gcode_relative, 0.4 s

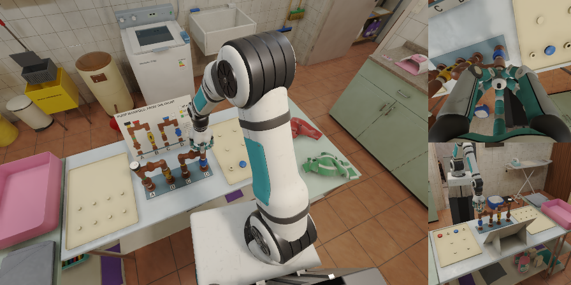R 505 129 234, 0 0 -100, -87 -50 0, 22, tips 0 -20 147, 17 -6 146, 11 15 147, -12 16 147, -19 -7 147. Base. Camera 13 173 978, 56 -12 -82, -20 -98 0

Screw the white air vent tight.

G91 G1 X-0.1 Y0.3 Z-0.2 A0.0 B0.1 C1.8 S24.0
M100 (thumb) 1.0 -10.3 4.2
M100 (index) 12.1 -3.3 6.1
M100 (middle) 9.0 10.1 6.9
M100 (ring) -9.8 11.1 7.0
M100 (little) -15.1 -2.3 7.1
